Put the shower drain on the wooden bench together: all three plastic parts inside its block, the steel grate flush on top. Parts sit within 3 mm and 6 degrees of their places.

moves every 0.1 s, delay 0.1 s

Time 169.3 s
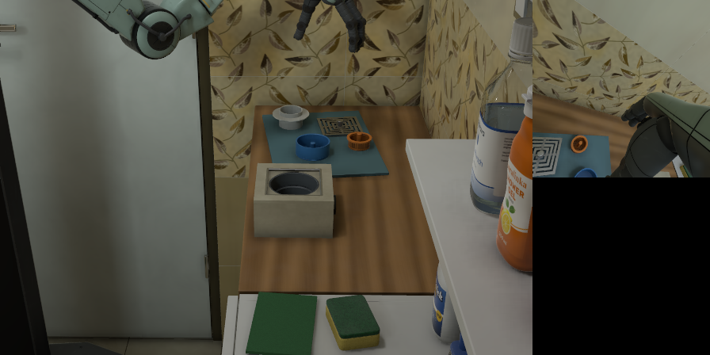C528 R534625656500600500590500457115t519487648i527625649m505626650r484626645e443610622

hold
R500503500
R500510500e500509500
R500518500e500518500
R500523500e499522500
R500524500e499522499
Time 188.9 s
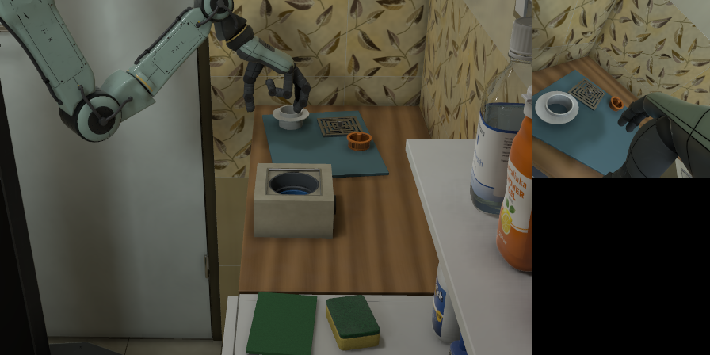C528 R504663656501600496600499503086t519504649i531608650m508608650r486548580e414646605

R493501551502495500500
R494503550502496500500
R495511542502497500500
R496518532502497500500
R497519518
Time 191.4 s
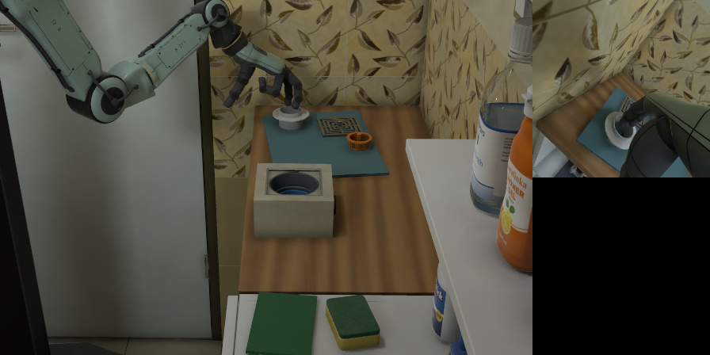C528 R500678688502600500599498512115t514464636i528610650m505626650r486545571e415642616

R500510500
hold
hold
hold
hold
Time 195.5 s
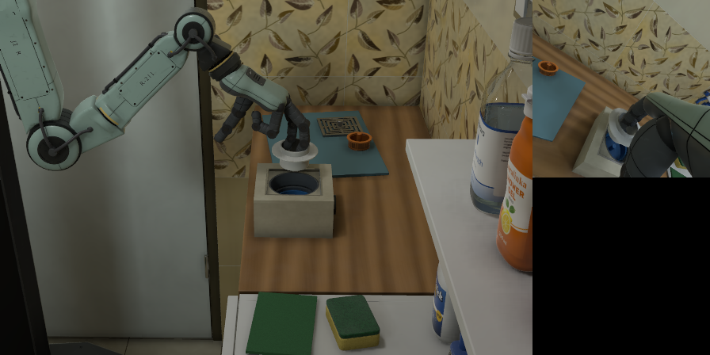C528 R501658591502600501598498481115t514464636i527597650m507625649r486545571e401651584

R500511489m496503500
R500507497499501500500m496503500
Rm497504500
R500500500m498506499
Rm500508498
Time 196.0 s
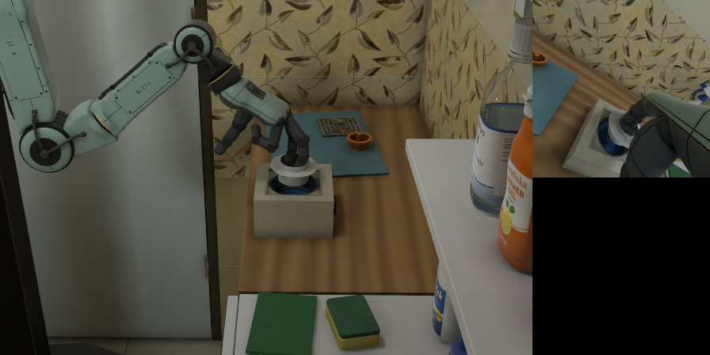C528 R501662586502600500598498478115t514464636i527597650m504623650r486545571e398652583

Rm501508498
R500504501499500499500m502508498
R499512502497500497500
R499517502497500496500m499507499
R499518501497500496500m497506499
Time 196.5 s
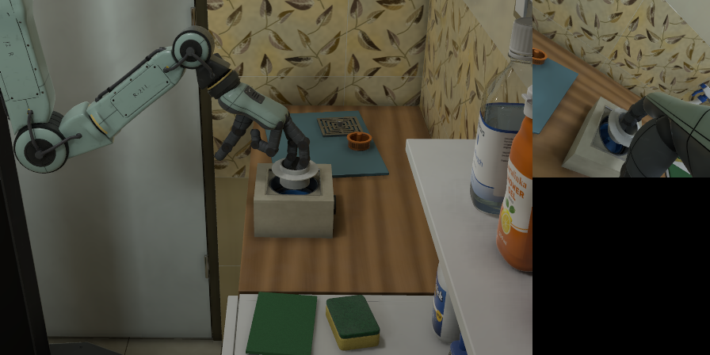C528 R501665587504600497598495479115t514464636i527597650m507626649r486545571e395652583

R500516501m496505499
R500512500m496505499
R500508500m495505499
R500506500m496504499
R499506500
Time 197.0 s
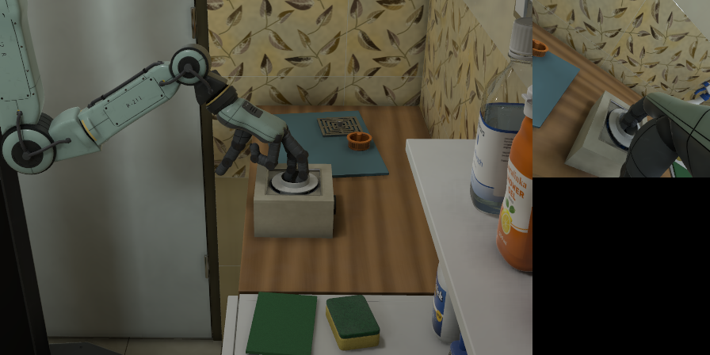C528 R501672587507600495597492479115t514464636i527597650m505624650r486545571e389652583

R499506500
R500509500m499506499
R500512500m500506499
R500513500m501506499
R500511500m501507499
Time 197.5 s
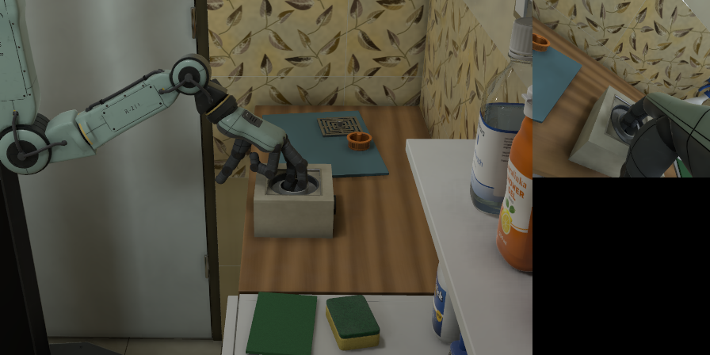C528 R501677587507600495597492479115t514464636i527596650m505624650r486545571e387652582

R500507500
hold
Rm498506499
Rm496506499
Rm496503500
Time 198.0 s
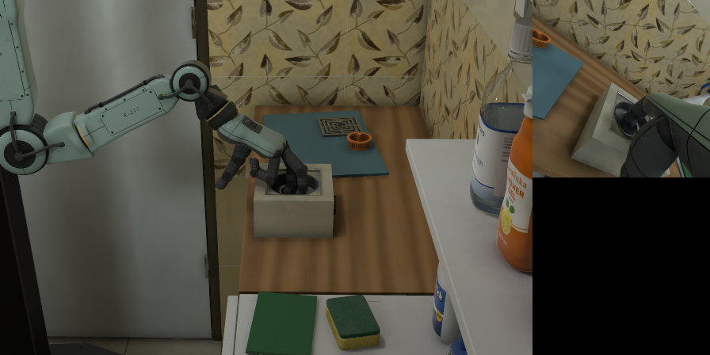C528 R501680587507600495597492478115t514464636i527596650m507625650r486545571e386652582

Ri500508500m496492500
hold
Ri500508500m498493500
Ri500508499
Ri500506500
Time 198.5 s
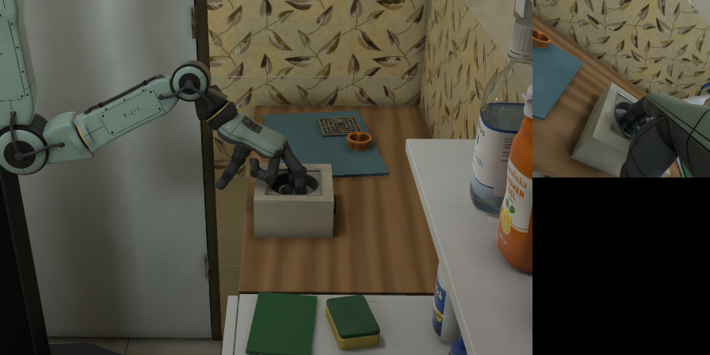C528 R501680587507600495597492479115t514464636i527604650m502616650r486545571e386652582

hold
Ri500501500
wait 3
R499500501
R499498502
R499489502
R499479500
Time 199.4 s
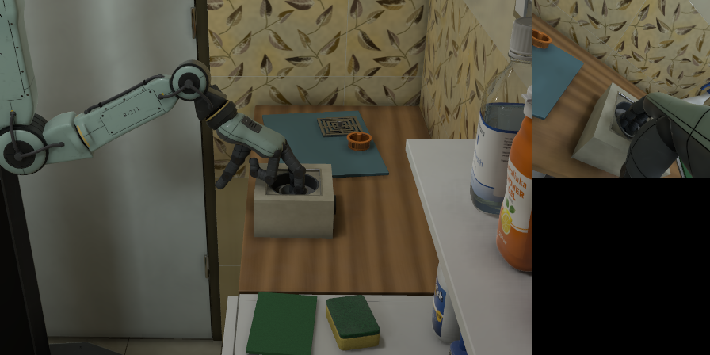C528 R501679587507600495597492479115t514464636i527609650m502616650r486545571e386652582

R500471500
R501467500
R501473500
R500483500
R500491500
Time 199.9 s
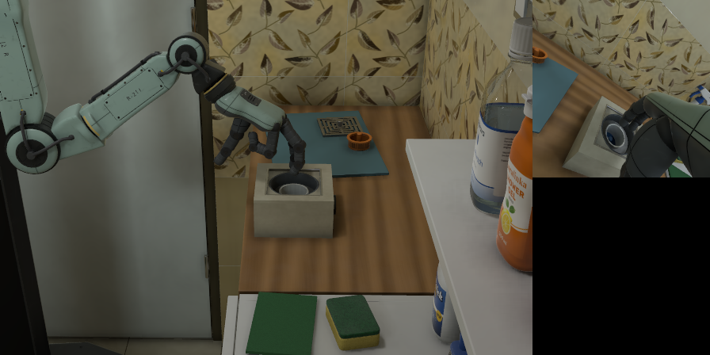C528 R501665587507600495597492479115t514464636i527609650m502616650r486545571e392652583

hold
hold
hold
Rm500499500
Rt502505504i498505501m501485499
Rt503513508i495510500m503453480r500501503
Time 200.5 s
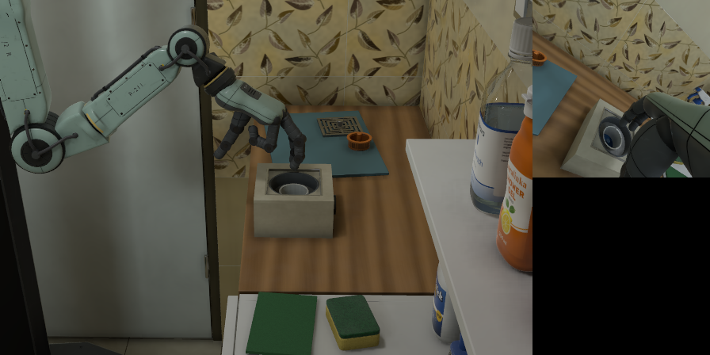C528 R501663587507600495597492479115t514464636i527610650m502615650r486545571e393652583

Rt505519510i493512499m505444457r500501505
Rt504515506i494510498m504457449r500501506
Rm503482465r500502505
Rr500502504
Rm500499492
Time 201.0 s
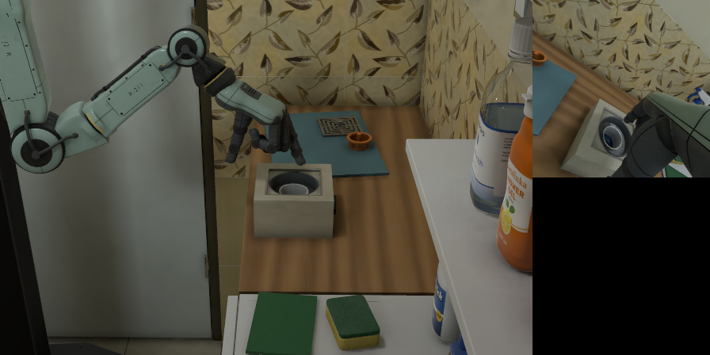C528 R501663587507600495597492479083t519486647i519624649m508553596r486547578e393652583

Rm500500494
R502500503t500505501i500496501
R507500509500499500500t500508501i500493501
R513500517t500511501i500491501
R519500524500498500500t500510501i500492499
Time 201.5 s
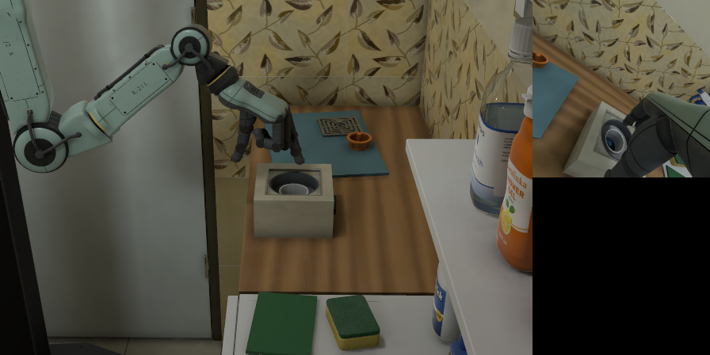C528 R503663590507600495598492479072t519492648i520615651m508552590r486548580e395652584

R522500529501497500500i500497498
R524500531501497500500t500504499
R525500532501497500500t500503498i500498499
R525499532501497501500t500506499i500494500
R524499531501496500500t500509500i500490500
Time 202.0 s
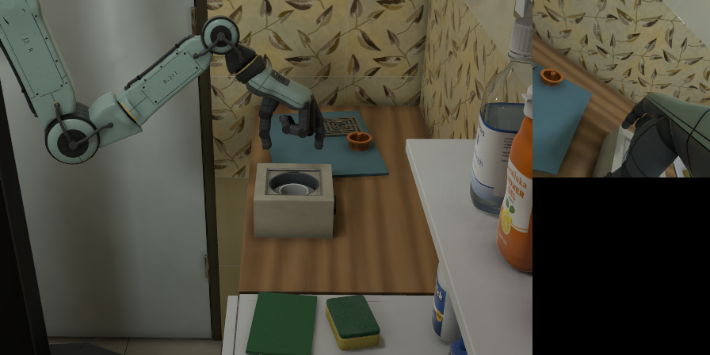C528 R515663607506600496599493484057t519504649i520608650m508552589r486548580e407650588

R524500532501496500500t500510500i500489500
R524500532501496500500t500511500i500489500
R525499531501496500500t500510500i500489500
R525500531501496500500t500510500i500489500
R525500531501497500500t500509500i500489500
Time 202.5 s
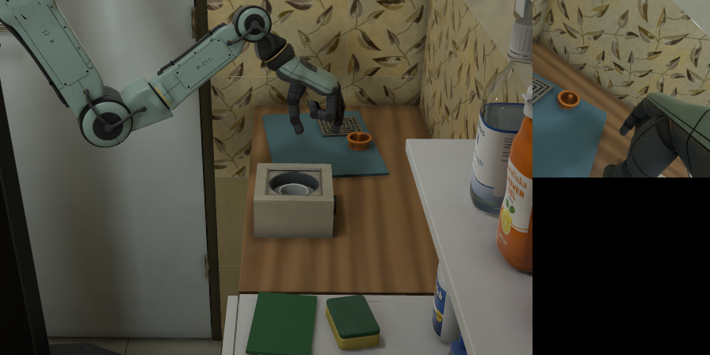C528 R529663625505600497600495491034t519519649i520591650m508552589r486548580e422645596

R524500532501497500500t500510500i501489500
R524501532501497499500t500510500i501489500
R524502532502497499500t500510500i500494500
R525503531502497500500t500510500i500495500
R524506530t500507498i501491498m500500499r500500499
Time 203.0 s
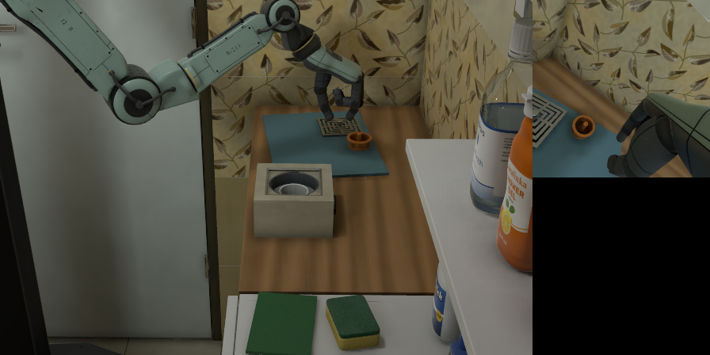C528 R542664643504600499600496497012t519533649i521576650m508552589r486548580e435637605

R523509529500499499500t500499500i500498500m500501500r500500501
R520511525t500501500
R515513520t501507498i501494498m500500499r500500499
R510514512t502521494i503481493m500500496r500500496
R505512505501500499500t500500501i500502501m500500501r501500500
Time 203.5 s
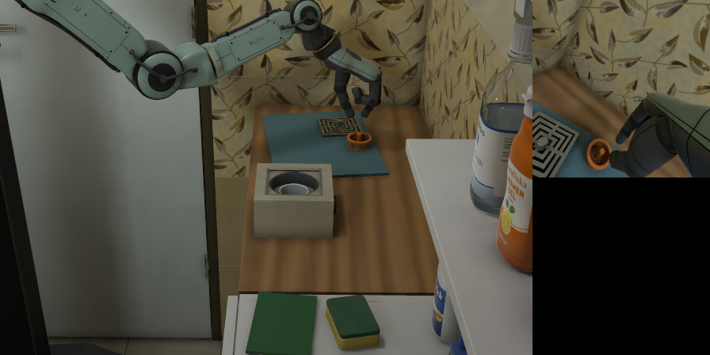C528 R553670657504600499600496499000t520541647i522569649m508553588r486548579e445627613

R501509501r500500501
R500504500i498510503m500500502r500500502
R500501500m500500501
Rt500499500
hold
R500504500
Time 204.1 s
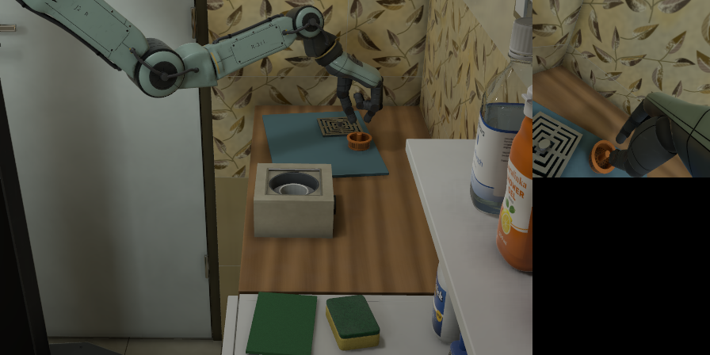C528 R554673658504600500600496499005t520539649i521573650m508553590r487548579e445627614

R500512500
R500517500500499500500
R500518500
R500516499
R499512499
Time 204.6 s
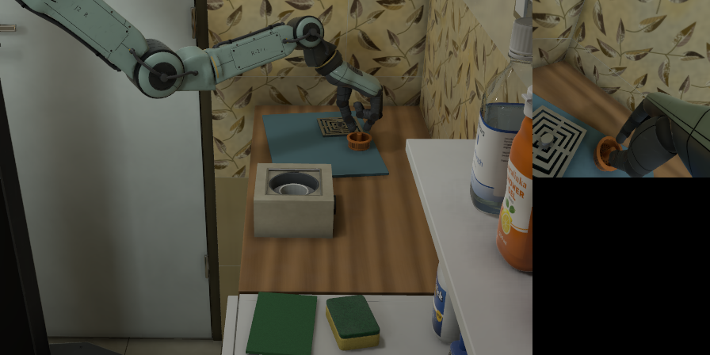C528 R554679658504600500600496499005t520539649i521573650m508553590r487548579e445627614

R499507500
hold
hold
Rt499501500i500498500
Rt500505500i501495500
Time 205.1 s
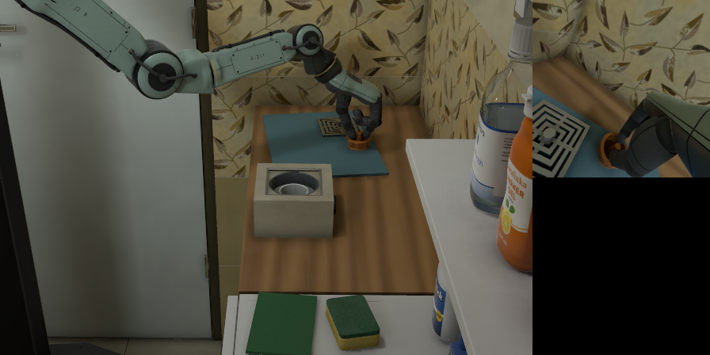C528 R554683658505600500600495499004t520540649i521573650m508553590r487548579e445627614

hold
Rt500504500i501495500
Rt500503499i500496499m500500499
Rt501509497i501490497m500500496r500501497
Rt501514495i502485494r500500496
Rt502515495m500500496
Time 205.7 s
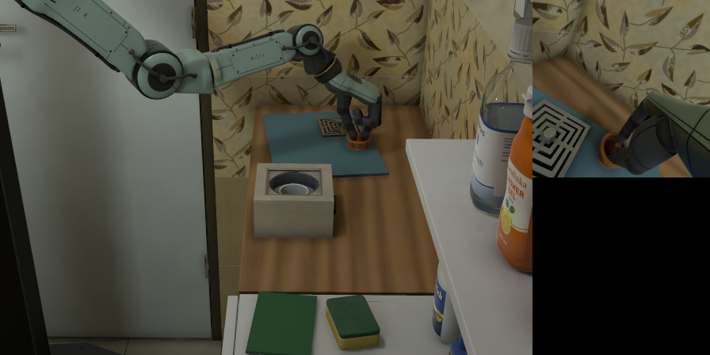C528 R554683658504600500600496499000t519543649i521569651m508553589r487548579e445627614

R500498500t502516495i503484495m500500496r500500497
R500490500m500500496r500500497
R500479500m500500496r500500497
R500466499i502484494m500500496r500501497
R499457497m500500496r500501497
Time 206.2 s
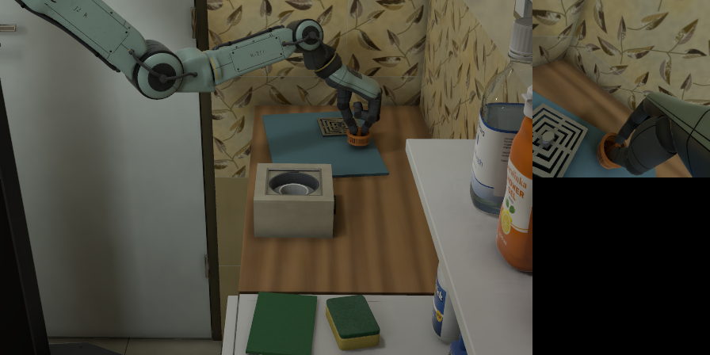C528 R554678658505600500600495499000t519544649i522569651m508553582r487549573e445627614

R494456488500501500500
R487462476500502500500i503485494m500500497r500501497
R481476464500502501500
R477489456500502501500m500501498r500501498
R475497453500503501500
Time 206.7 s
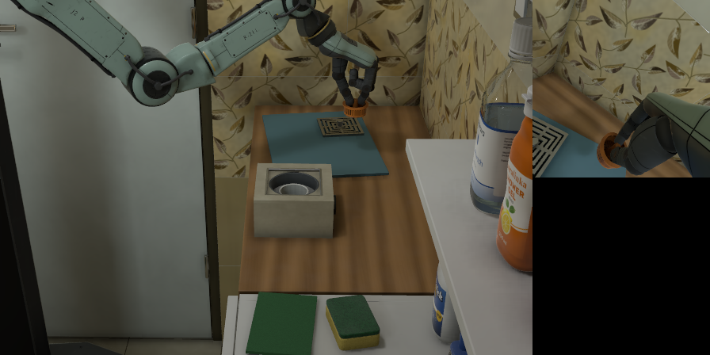C528 R549658649505600500600495497000t519544649i522569650m508553577r487550569e442631609

R475500453500504501500
R475501453499504501500
R475501452499504501500
R475501452499505501500
R475501453500505501500
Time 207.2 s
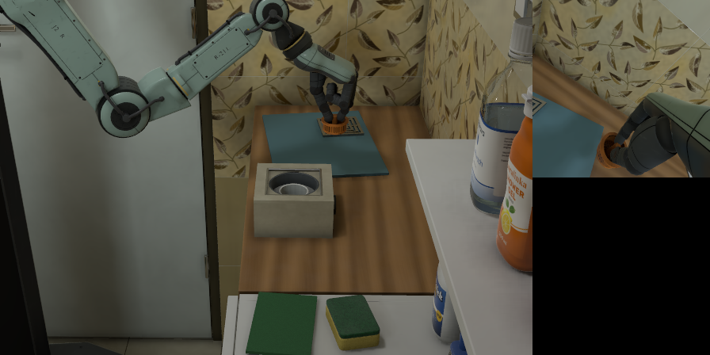C528 R535657623506600500599494491000t519544649i522569650m508554576r487551568e429641597

R475501453500504501500
R475500453499504501500
R475501453499504501500
R476502455499504501500
R480505461499503501500
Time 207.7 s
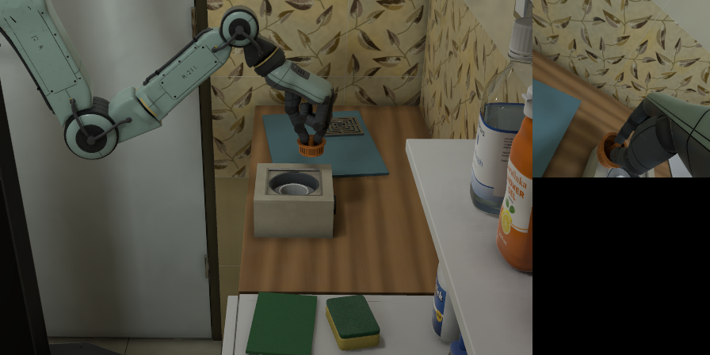C528 R522657597505600500598495483000t519544649i522569650m508554576r487551568e416648587

R484508469500503501500
R490511480
R495512490499502501500
R498508496
hold
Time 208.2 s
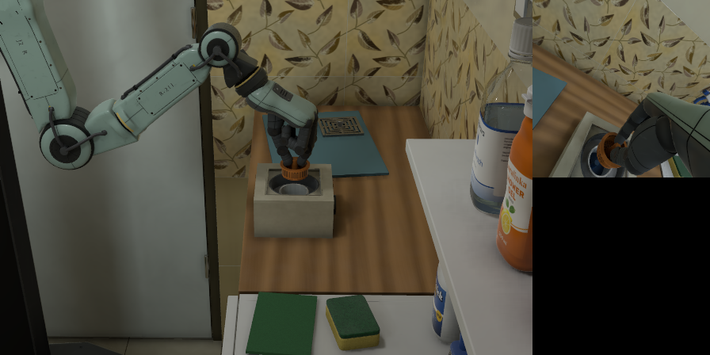C528 R514661582504600500597496478000t519544649i522569650m508554576r487551568e408650583

Rt504516495r500501499
hold
R500501500
R500506500500500499500
R500511500499500499500
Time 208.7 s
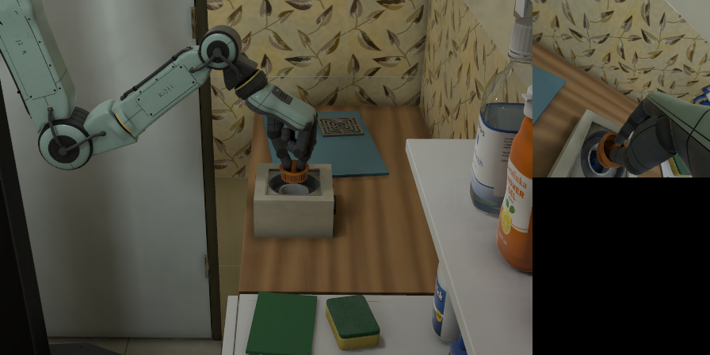C528 R514662582504600499597496478000t520543649i522569650m508554576r487552567e407650583

R499513500
R499511500
R500508500
R500506500500500499500
R500506500
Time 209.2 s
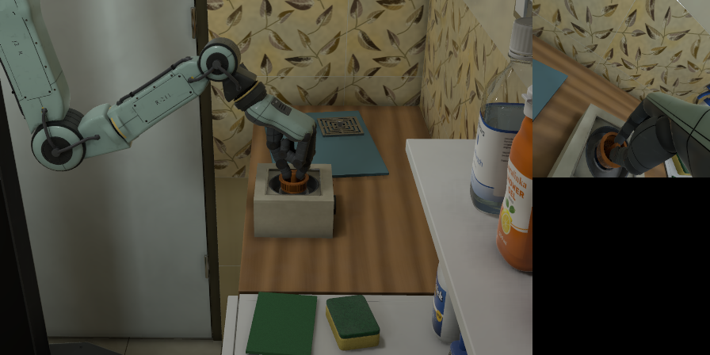C528 R514668582505600498597495478000t520543649i522569650m508554576r487552567e404651583

R500506500
R500507500
R500510500
R500510500
R500509500
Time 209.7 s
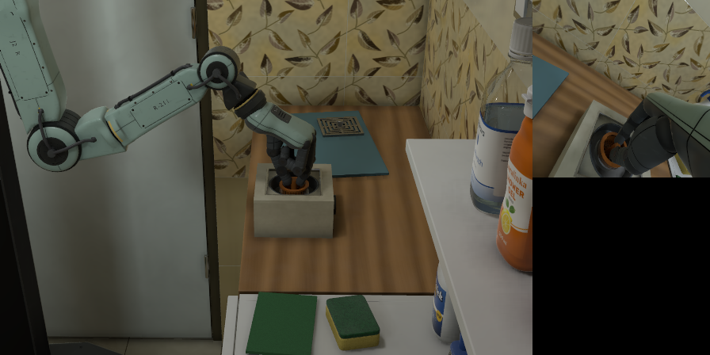C528 R514672582505600498597494478000t520543649i522569650m508554576r487552567e402651583

hold
R500501500
hold
hold
Rt501508498i500493498
Rt500499500i500499500
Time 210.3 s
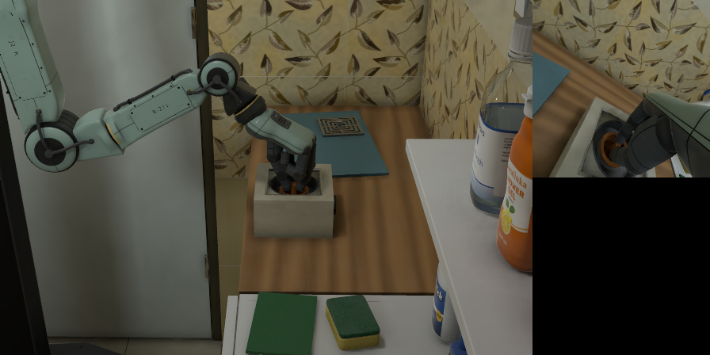C528 R514675582506600498597494478000t520544649i522569650m508554576r487552567e401651583

Ri500501500
hold
Rt501500500i500501500
Rt500499500
Rt501495500i500505500m500500501r500500501
Rt500493499i499506499m500501504r500498506
Ri499504500m500499508r500496508
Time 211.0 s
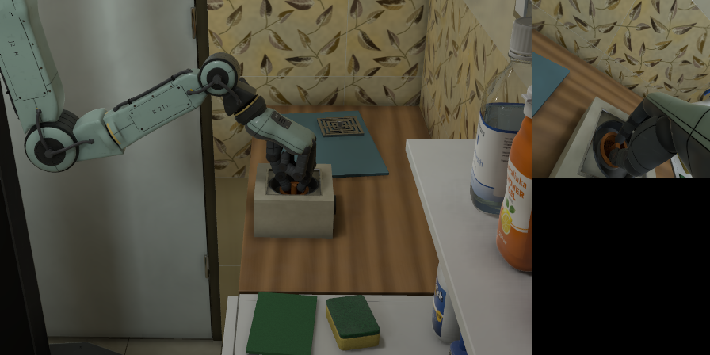C528 R514675582506600498597494478003t520541649i522572651m508554576r487552567e401651583

Rt499494500i498504500m500499505r500497508
R500497500t499494501m500498507r500499506
R500490500i499504500m500498505r500500504
R500482500t500497501i500501500m500500506r500500503
R499477500t501507499i501493499m500500502r500501500
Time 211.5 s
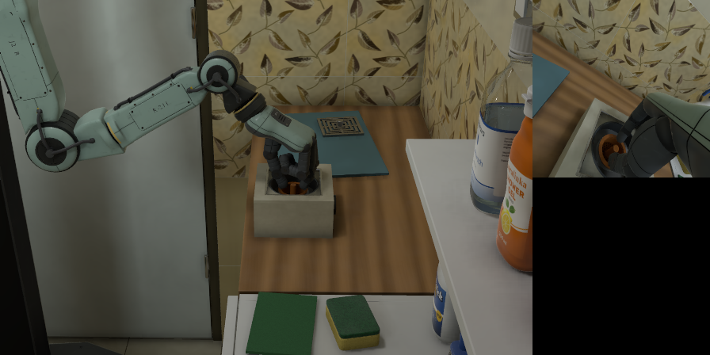C528 R514673582506600498597494478011t519534648i521576650m508552586r487548578e402651583

R500478500t501514497i502487497m500500497r500500497
R500484500t500501500i500502500m500500501r500500501
R500491500t499497501i499506501
hold
hold
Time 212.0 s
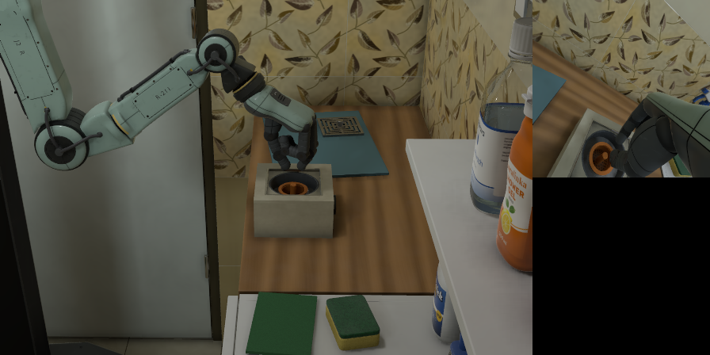C528 R514663582506600498597494478005t520539648i521574649m508552589r487548579e406650583

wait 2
Rt500498501i499503501
Rt500488503i499513503
Rt500475503i498531503
R500499500t501461500i499533501
Rt500463496i500529497
Rt501475495i501521495
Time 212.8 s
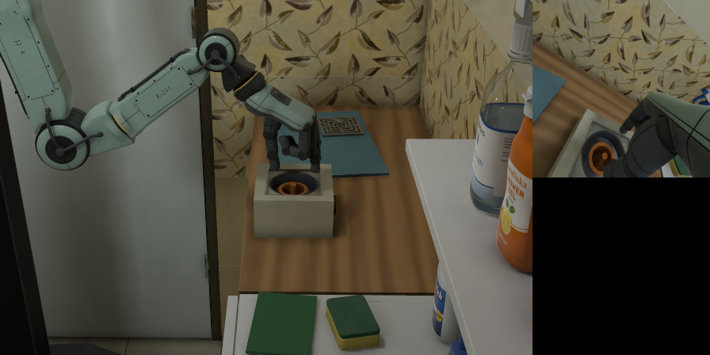C528 R514663582506600498597494478047t519512652i519605653m508552590r487548580e406650583

Rt500488497
hold
hold
R503500510t500505501i500499500
R507500522500499500500t500509502i500495501
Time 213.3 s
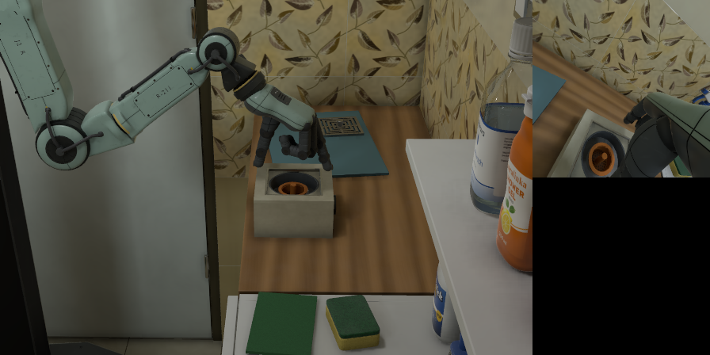C528 R514663582506600498597494478082t519487647i520622649m508552590r487548580e406650583

R512500535500498501500t500511501i500492500
R515500545500498501500t500511500i500493499
R516500549500498500500t500510500i500495499
R515500549500497500500t500510499i500494499
R515499548501496500500t500509499i500492500
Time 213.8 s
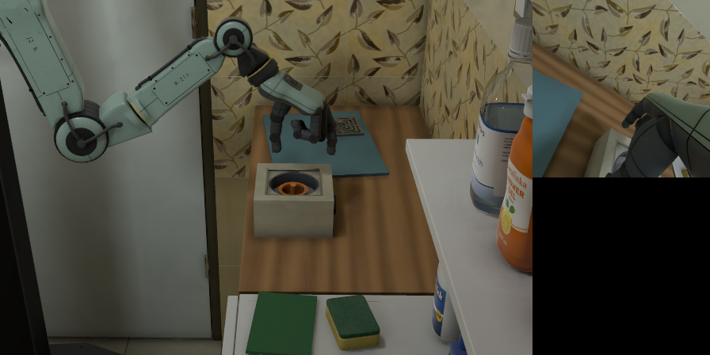C528 R520663602505600498598495481060t520502649i520610650m508552590r487548580e413648588

R515499548501496500500t500509494i499490495
R516500548501497500500t501510487i500490490
R516500549501497500500t502510483i501490485
R515500549501496500500i502491485
R515500548501496500500t501506492i502491490
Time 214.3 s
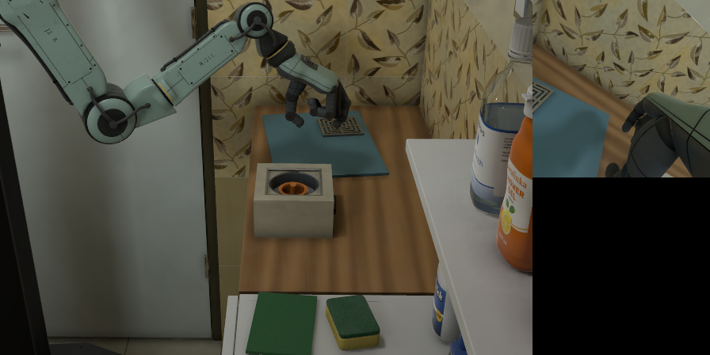C528 R529663630504600499599496487035t521519636i520594640m508552590r487548580e424643599

R515499548501496500500t501508497i502491496
R515499548500496500500t500510498i501490499
R516499548501497500500t500508499i501495500
R516500548501497500500t500505500i501495500
R516500548501497500500t501500500
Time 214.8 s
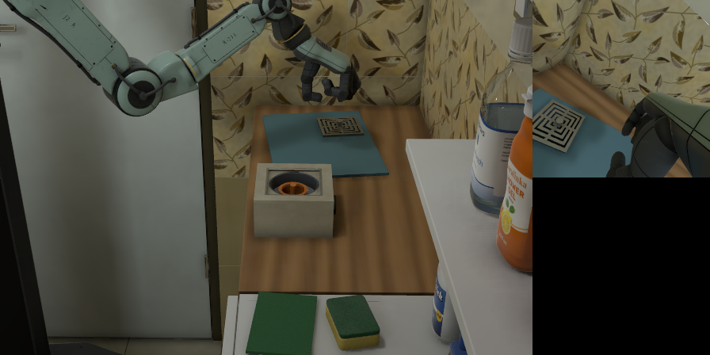C528 R537663657503600499600497493016t522531629i523580630m508552590r487548580e435634612

R515502547501498500500t500500501i500498500
R514511542t500502500
R512521536501499499500t500500499i500499500
R507530523t500504498i501495498m500500498r500500498
R503535509501499499500t500502500i500500501m499500500r500501500
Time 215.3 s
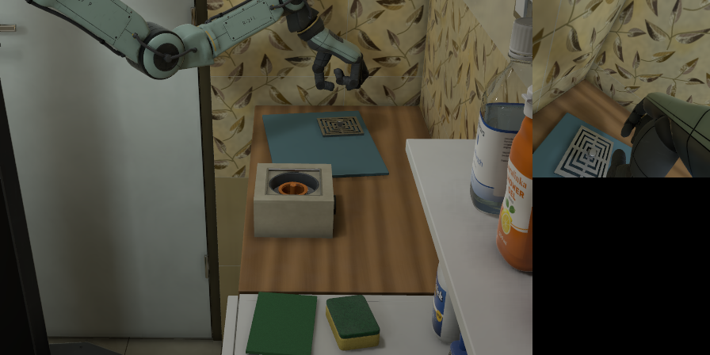C528 R544668681501600499600498497012t523533629i523578630m508552590r487548580e445621627

R501531500t500503499i500498499m500500499r500500499
R501521498t499500501i499503501m500500501r500500501
R500511498
Rt500499501
hold
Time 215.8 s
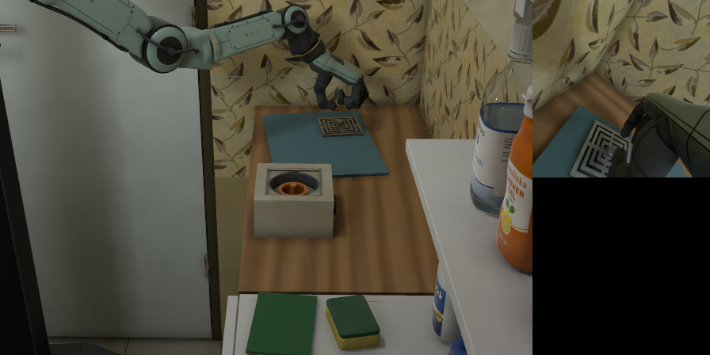C528 R545681684502600500600498498010t522535628i523577630m508552589r487548579e445619628

hold
hold
hold
R500508500
R500516500
R500519500
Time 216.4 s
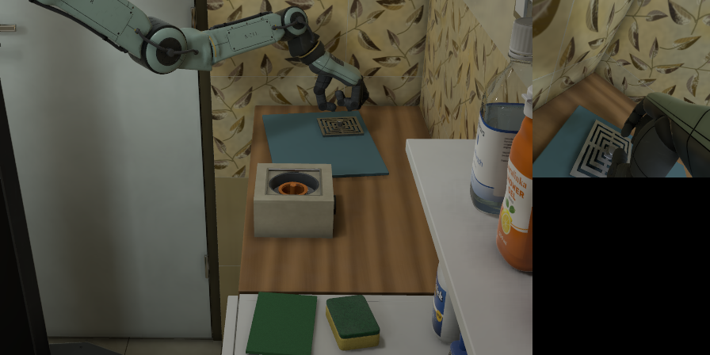C528 R545683684502600500600498498011t522535629i523578630m508552589r487548580e445620628

R500517500500500499500
R499513500
R499509500
hold
R500501499
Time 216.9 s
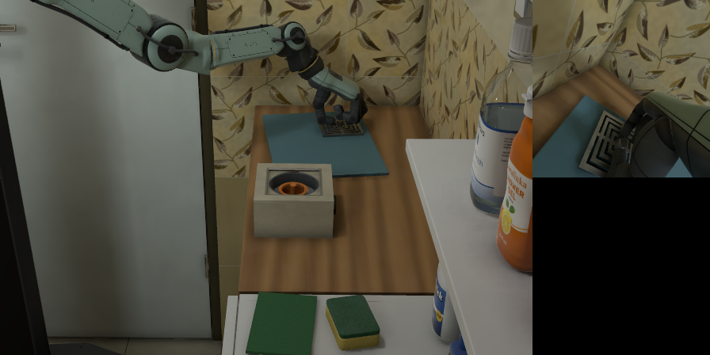C528 R545691684503600500600497498011t522535629i523578630m508552589r487548580e446619628

hold
hold
R500500500t500502500i500498500
Rt500505500i501495500
hold
Ri501495500
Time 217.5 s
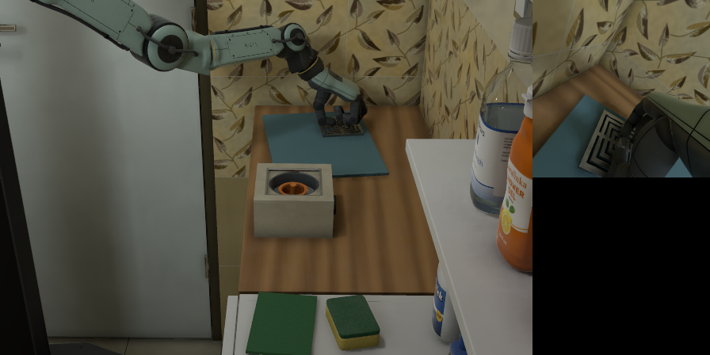C528 R545692683503600500600497498008t522537629i524576630m508552589r487548580e446619628

Rt500497500i500495500
Rt500496500i500495500
Rt500499499i500498499
Rt500506497i501495496m500500497r500500497
Rt501511495i502491494m500499496r500500496
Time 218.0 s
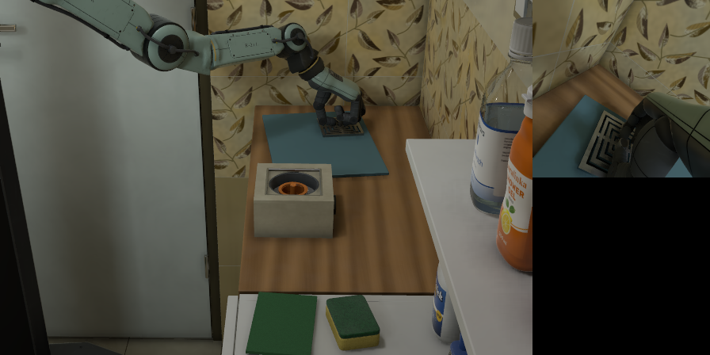C528 R545691684503600500600497498006t522536629i524570631m508552589r487548580e446618628

Rt501511496i502491495
Rt501511496i502490495m500500496r500500497
Ri502490496m500500496r500500497
Ri502489496m500500496r500500497
Rt501507497i501492497m500500496r500501497
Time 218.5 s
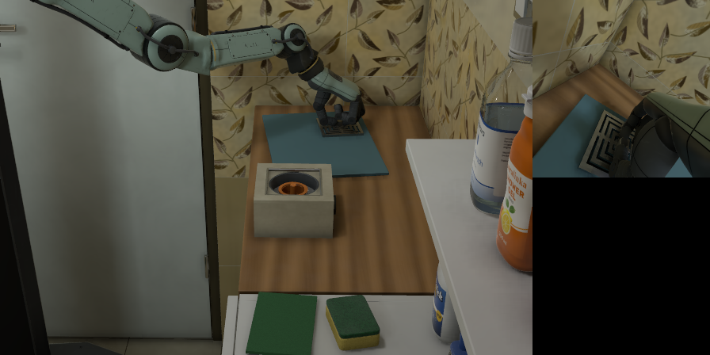C528 R545692683503600500600497498001t522540627i525569629m508552583r487549574e446619628

Rt501504499i500496498m500500496r500501497
R500499500m500500496r500501497
R500491500m500501497r500501497
R500480500
R500466500t501506497i501494497m500502499r500501498
